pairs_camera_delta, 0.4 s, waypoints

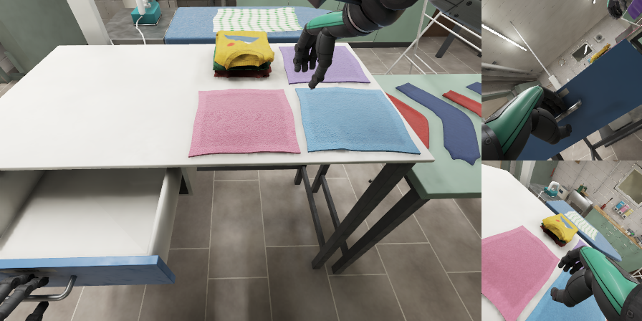R 135 -177 468, -10 60 79, -26 -79 56, 43, tips 15 18 124, 21 76 125, 4 75 126, -13 76 122, -28 78 110. L -348 234 395, -1 -17 99, -1 99 17, 31, tips 15 -24 124, 21 -70 126, 4 -70 125, -13 -70 122, -27 -72 109. Base. Head 0 42. Camera 1283, 0 -65 -76

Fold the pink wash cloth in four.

R: position x=+0 y=+0 z=+0 grip=+1 thumb thumb_x=+0 thumb_y=+0 thumb_z=+0 index index_x=+0 index_y=+0 index_z=+0 middle middle_x=+0 middle_y=+0 middle_z=+0 little little_x=+0 little_y=+0 little_z=+0 | L: position x=-7 y=+4 z=-28 rotation rx=+0.1 ry=-1.1 rz=-1.3 grip=+1 thumb thumb_x=+0 thumb_y=+0 thumb_z=+0 index index_x=+0 index_y=+0 index_z=+0 middle middle_x=+0 middle_y=+0 middle_z=+0 ring ring_x=+0 ring_y=-1 ring_z=+0 little little_x=+0 little_y=+0 little_z=+0
